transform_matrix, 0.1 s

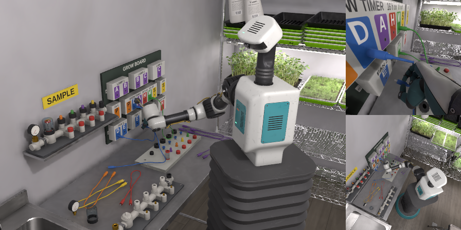R 319 -658 107, 37 -39 -84, -73 -69 0, 0, tips 17 34 106, 19 55 109, 6 45 63, -11 43 56, -22 42 50. Base. Camera 602 1132 975, -22 -89 -40, -97 24 0
matrix: 0.577 -0.727 0.372 0.319 -0.613 -0.687 -0.391 -0.658 0.540 -0.002 -0.842 0.107; gripper: 0.000; thumb: 0.017 0.034 0.106; index: 0.019 0.055 0.109; middle: 0.006 0.045 0.063; ring: -0.011 0.043 0.056; little: -0.022 0.042 0.050
base: 0.000 0.000 0.000

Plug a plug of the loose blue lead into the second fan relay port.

matrix: 0.577 -0.727 0.372 0.321 -0.615 -0.686 -0.388 -0.659 0.538 -0.005 -0.843 0.106; thumb: 0.019 0.049 0.098; index: 0.022 0.039 0.099; middle: 0.006 0.046 0.061; ring: -0.011 0.044 0.054; little: -0.022 0.043 0.049
